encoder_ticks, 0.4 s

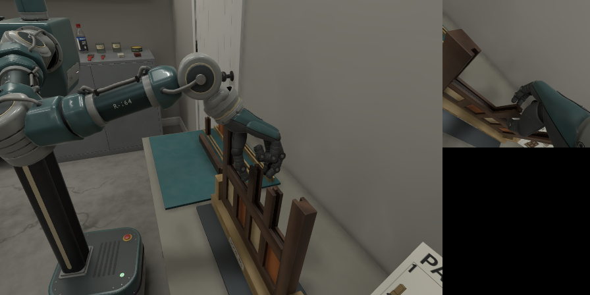R joints 53 72 -35 79 67 -68 -13, 580 -537 263, 3 -26 -96, 99 13 0, 34, tips 15 22 125, 24 71 126, 6 71 126, -10 40 63, -21 38 57. Torso joints 747. Base. Camera 425 -944 571, 17 85 -51, 98 -19 1
2651,2867,1655,2944,2812,1275,1899,34,15,22,125,24,71,126,6,71,126,-10,40,63,-21,38,57,747,0,0,2048

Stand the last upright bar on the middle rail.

2660,2866,1657,2943,2811,1265,1897,34,15,22,125,24,70,126,6,71,126,-10,40,66,-21,39,59,747,0,0,2048
